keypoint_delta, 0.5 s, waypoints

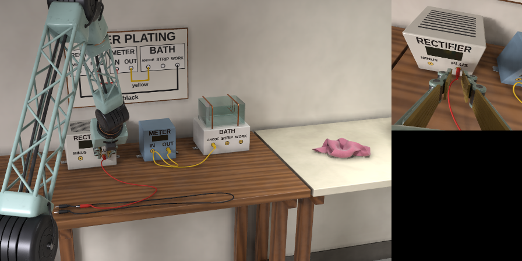R -349 866 2051, -22 69 69, 95 0 30, 27. Base. Camera 948, 0 35 93, 100 0 0

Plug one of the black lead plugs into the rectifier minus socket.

R540478419433499424404500467 B500500500
